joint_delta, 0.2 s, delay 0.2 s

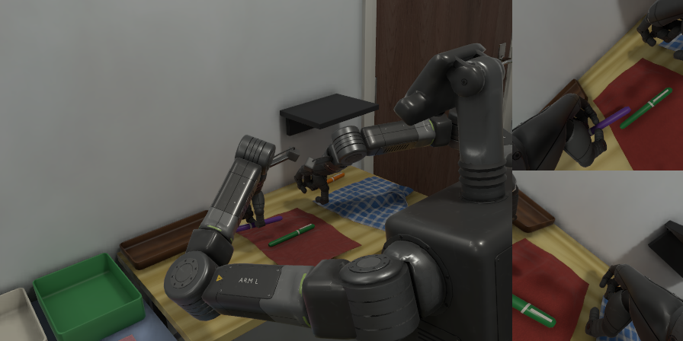R joints 102 36 -91 106 51 -77 75, 583 -107 49, 11 0 -99, 99 -1 11, 25, tips 16 20 106, 17 75 107, 6 43 74, -10 39 64, -22 39 59. L joints 81 26 -55 98 55 -103 49, 547 100 61, -21 2 -98, -97 11 21, 2, tips 18 -34 106, 18 -57 108, 7 -45 63, -10 -43 56, -22 -42 51. Torso joints 185. Base. Camera -318 650 672, 76 -50 -41, -58 -81 -8

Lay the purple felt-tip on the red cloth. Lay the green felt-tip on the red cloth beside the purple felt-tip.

R487616490467470639392501t500500500i500500500m500500500r500501501l500500499 L518374445421449500586498t500497498i501507496m500500500r500501500l501501500 T499 B500500500
